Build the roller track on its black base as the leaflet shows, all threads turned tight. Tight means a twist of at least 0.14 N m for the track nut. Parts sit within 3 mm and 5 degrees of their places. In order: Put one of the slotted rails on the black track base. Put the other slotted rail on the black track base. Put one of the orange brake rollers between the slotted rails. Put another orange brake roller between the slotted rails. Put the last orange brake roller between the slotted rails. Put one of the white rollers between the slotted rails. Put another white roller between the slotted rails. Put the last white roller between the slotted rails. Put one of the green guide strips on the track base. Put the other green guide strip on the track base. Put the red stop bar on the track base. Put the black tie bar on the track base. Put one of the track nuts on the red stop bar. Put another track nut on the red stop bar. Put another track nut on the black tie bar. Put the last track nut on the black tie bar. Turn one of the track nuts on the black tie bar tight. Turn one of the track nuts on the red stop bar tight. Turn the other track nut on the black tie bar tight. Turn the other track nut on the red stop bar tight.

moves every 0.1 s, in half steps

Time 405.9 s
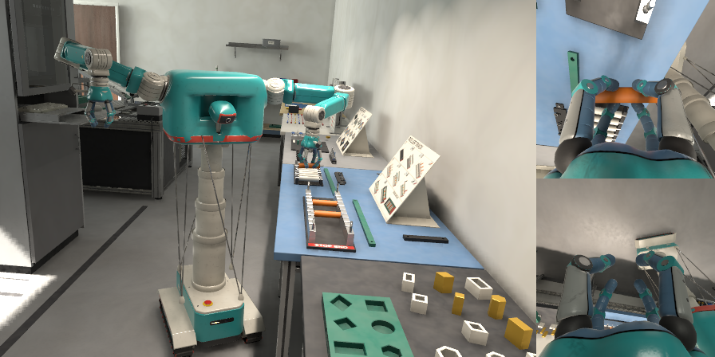C516 R362565620500600500554500584042t500472623i528500623m500527623r473500623e315508675 L551607690499600500448500415029t500521622i521500622m500479622r479500622e590539750

Li489503495r512503495 B507457497
Li489503495r512503495 B517457501
L502500496i488503495r512503495 B526457505
Li488503495r512503495 B535458505
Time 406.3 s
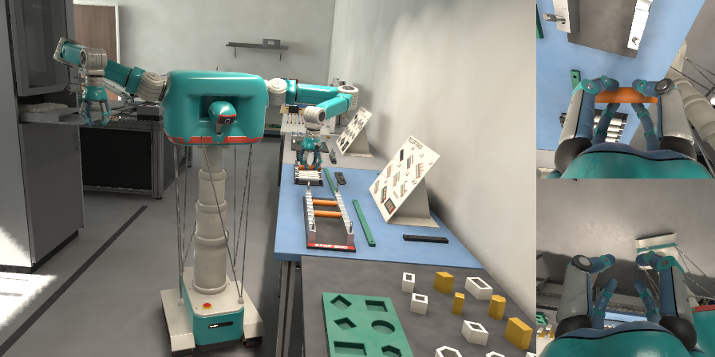C516 R358565618500600500559500581042t500472623i528500623m500527623r473500623e314508674 L551607676500600500443500418029t500521622i521500622m500479622r479500622e593539734

Li488503495r512503495 B543459502
Li488503495r512503495 B550459499
Li489503495r512503495 B557460497
Lt500490496i489503495r512503495 B562460495
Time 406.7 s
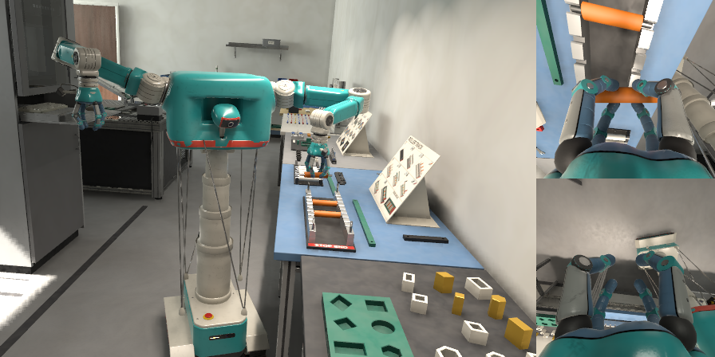C516 R359565602500600500563500577042t500472623i528500623m500527623r473500623e318508661 L555607649500600500438500421029t500521622i521500622m500479622r479500622e601539704

Li489503495r512503495 B566461493
Li489503495r512503495 B568461492
Li489503496r512503495 B568461492
Lt500491496i489503496r512503495 B567462492
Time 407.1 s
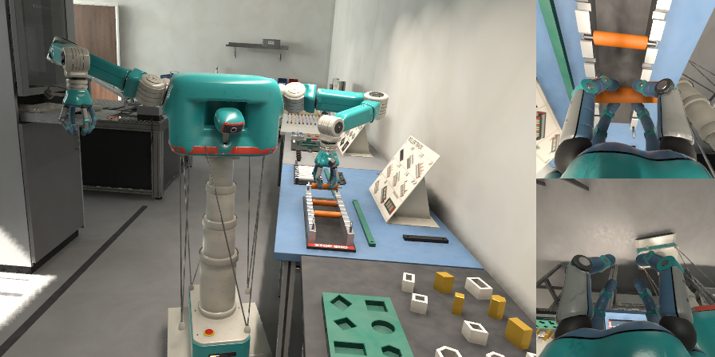C516 R359565581500600500570500572042t500472623i528500623m500527623r473500623e323508643 L558607611500600501432500427029t500521622i521500622m500479622r479500622e608539663

Li489503496m500512495r512503495 B564462494
Li489503496r511503496 B559462497
Li489503496r511503496 B554462499
Li489503496r511503496 B547462502
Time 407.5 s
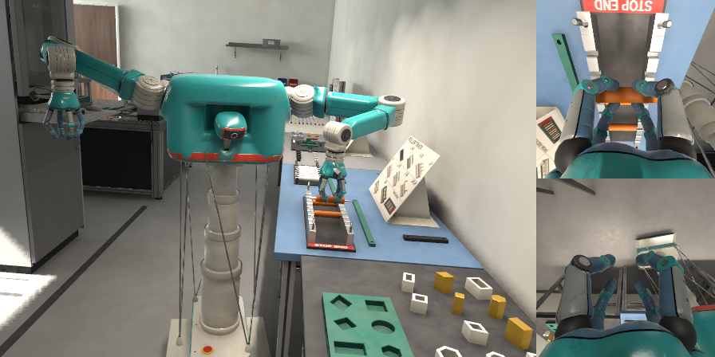C516 R358565562500600500575500566042t500472623i528500623m500527623r473500623e326508627 L558607577500600501427500432029t500521622i521500622m500479622r479500622e612539625

Lt500492497i490503496m500511495r511503496 B539462505
Li490503496r511503496 B530461509
Li490503496r510503496 B519461513
Lt500493497i491503496m500510496r510503496 B509461517
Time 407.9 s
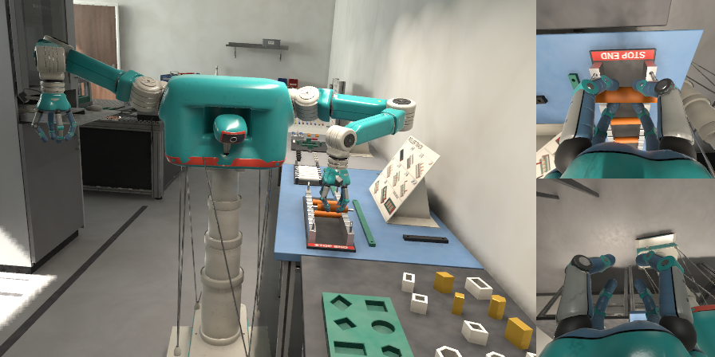C516 R356565551500600500578500563042t500472623i528500623m500527623r473500623e328508618 L558607559500600501424500435029t500521623i521500622m500479622r479500622e613539605

Li491503497m500509496r509503496
Li492503497r509503496
Li492503497r509503496
Li492503497r509503497
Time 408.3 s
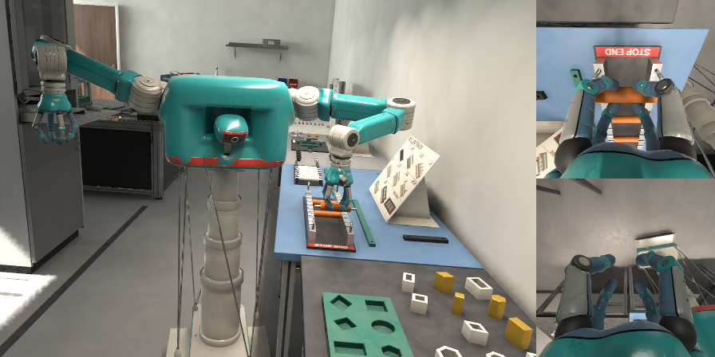C516 R359565547500600500575500566042t500472623i528500623m500527623r473500623e328508611 L560607561500600501426500432029t500521623i522500622m500478622r479500622e614539609

Lt500492496i491503496r509503496
Li491503496r509503496
Li491503496r510503496
Lt500491496i489503496m500512495r512503495
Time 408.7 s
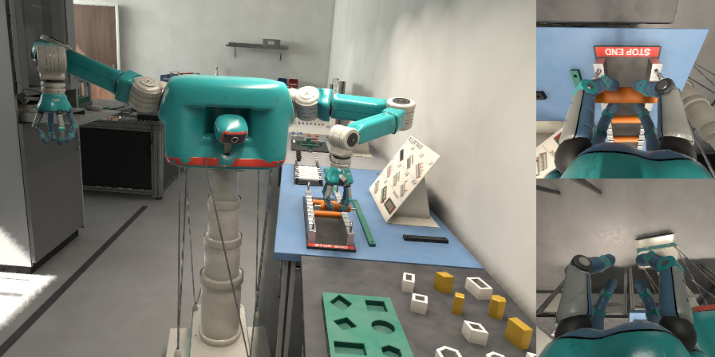C516 R359565547500600500575500566042t500472623i528500623m500527623r473500623e328508612 L560607561500600501426500432029t500521622i521500622m500478622r479500622e614539609

Lt500489496i487503495m500514494r514503494
Lt500489495i486503494m500515493r514503494
L499504508i487503494r514503494 B500500500
L498518521500502500500t500491496i488503495m500513494r513503494
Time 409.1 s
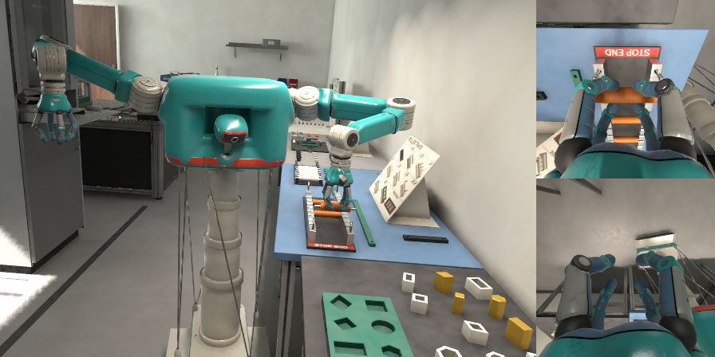C516 R360564546500600500575500567042t500472623i528500623m500527623r473500623e328508610 L560607562500600500427500432028t500521622i521500622m500479622r479500622e614539609

L500538534i489503495m500512495r512503495
R495496511500502500500 L493548548499504498500t500492496i489503495r512503495
R492496516 L493546548i489503495r512503495
R498498504 L496540528t500491496i489503495r512503495
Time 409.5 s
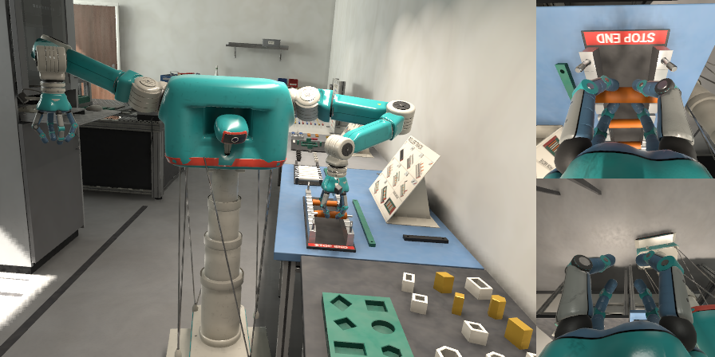C516 R359565547500600500576500565042t500472623i528500623m500527623r473500623e329508612 L560617570500600500425500434029t500521622i521500622m500479622r479500622e615543612

R502498493500498500500 L500528510t500490496i488503495r513503495
R501498494 Lt500489495i487504494m500514494r514504494
L501500504i487504494r514504494
R500496503 L501496504i487504495r514504494
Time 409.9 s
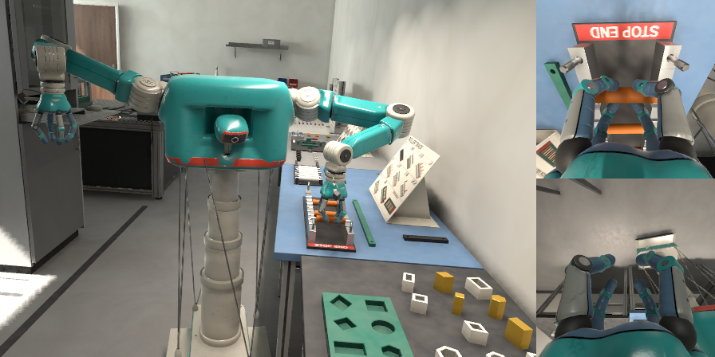C516 R359565547500600500575500566042t500472623i528500623m500527623r473500623e328508612 L559621571500600500425500434029t500521622i521500622m500479622r479500622e615545613

R502498499 Li487504495r514504494
L501496502i488504495r514504494
Li488504494m500513494r513504494
Lt500490496i488504495r513504494
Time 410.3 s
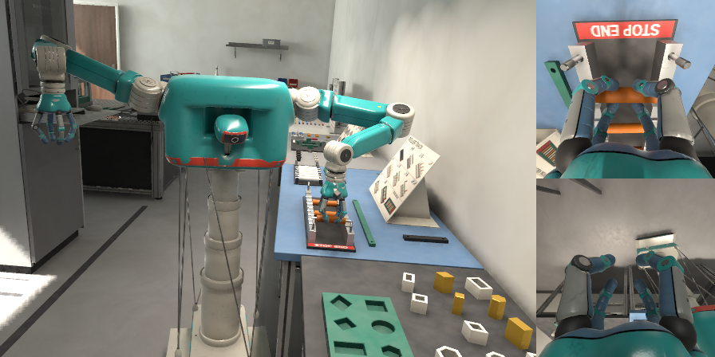C516 R359565547500600500575500566042t500472623i528500623m500527623r473500623e328508612 L560621572500600500425500434029t500521622i521500622m500479622r479500622e615545613

L500504500499498498500i488504495r513504495
L499512498500496497500i488504495r513504494
L500518500i488504494r513504494
L500518500t500491496i488504495r513504494
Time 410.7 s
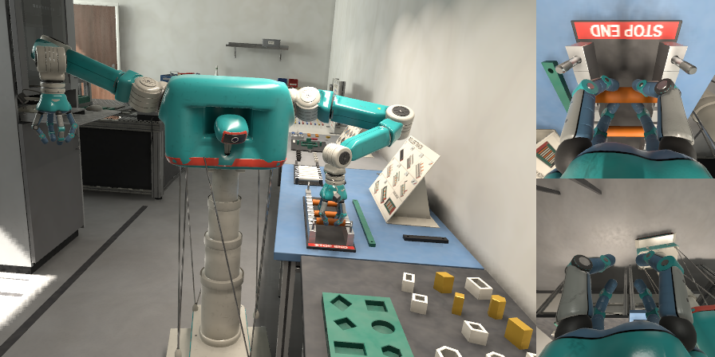C516 R359565547500600500575500566042t500472623i528500623m500527623r473500623e328508612 L560623572501600500426501433029t500521622i521500622m500479622r479500622e614547612

L500518500i489504495m500512495r512504495
L501518502i489504496r512504495
L500512503t500490496i489504496r512504495
Li489504496r512504495
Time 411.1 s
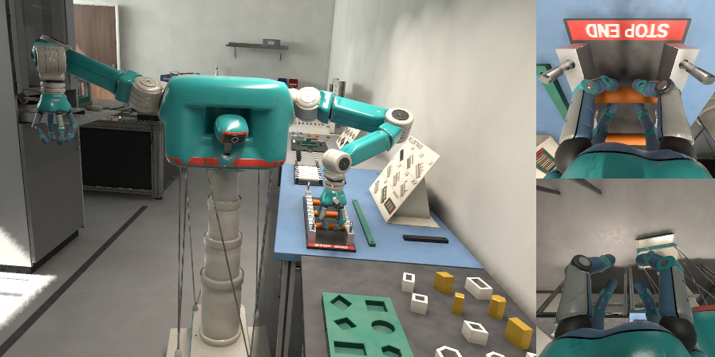C516 R359565547500600500575500566042t500472623i528500623m500527623r473500623e328508612 L560627572501600500426501433029t500521622i521500622m500479622r479500622e614550612

L500498500t500491496i488504495r512504495
Li489504495r512504495
Lt500492496i489504495m500511495r512504495
Lt500496498i494502498m500506498r506502498
